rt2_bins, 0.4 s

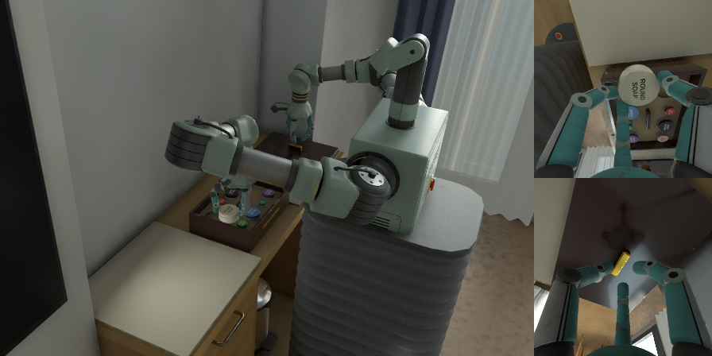R 464 -510 71, 0 0 -100, 0 -100 0, 32, tips 0 -24 147, 21 12 146, -20 12 147. L 397 84 133, -1 0 -100, 91 40 -1, 42, tips 0 59 147, 12 -8 147, -12 -7 147. Base. Camera -150 1165 985, 34 -78 -52, -90 -42 5

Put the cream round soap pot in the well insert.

0 128 128 128 128 128 128 197 128 128 128 128 128 128 128 128 128 168 99 101 128 128 128 207 128 128 128 128 128 128 128 128 128 128 128 128
